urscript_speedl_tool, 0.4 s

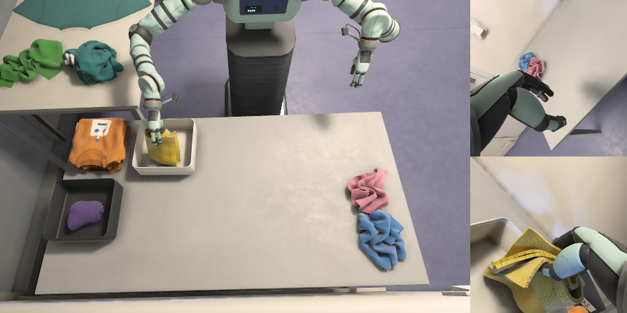R -303 921 498, 1 91 -41, 2 -41 -91, 6, tips 13 30 104, 18 49 105, 3 50 105. L 403 835 699, 0 100 9, 7 -9 99, 39, tips 13 -14 104, 18 -65 105, 3 -65 105. Base. Camera 1797, -3 91 42, 100 3 0

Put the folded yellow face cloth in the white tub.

speedl(in_tool([0.000, -0.063, 0.024, 0.20, 0.01, 0.01]), a=5) # right
rq_move(255) # right
set_thumb([0.000, 0.000, 0.000]) # right
set_index([0.000, 0.000, 0.000]) # right
set_middle([0.000, 0.000, 0.000]) # right
speedl(in_tool([0.000, 0.000, 0.000, 0.00, 0.00, 0.00]), a=5) # left
rq_move(132) # left
set_thumb([0.000, 0.000, 0.000]) # left
set_index([0.000, 0.000, 0.000]) # left
set_middle([0.000, 0.000, 0.000]) # left
set_base([0.000, 0.000, 0.000])
